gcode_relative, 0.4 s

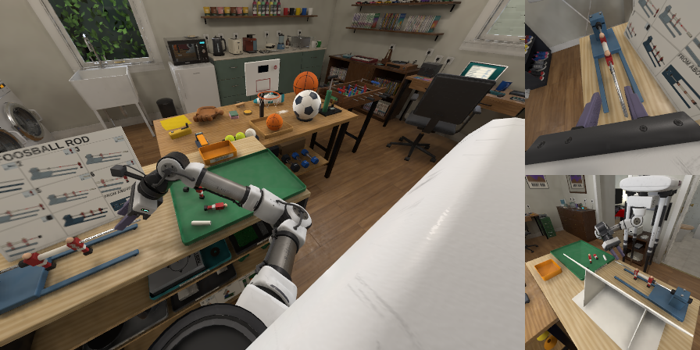R 693 108 129, 17 79 -59, 98 -21 0, 42. Base. Camera 237 -49 556, 59 -43 -68, -59 -81 0

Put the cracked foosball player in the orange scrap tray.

G91 G1 X20.2 Y70.1 Z-12.0 A-0.2 B0.3 C4.1 S42.2
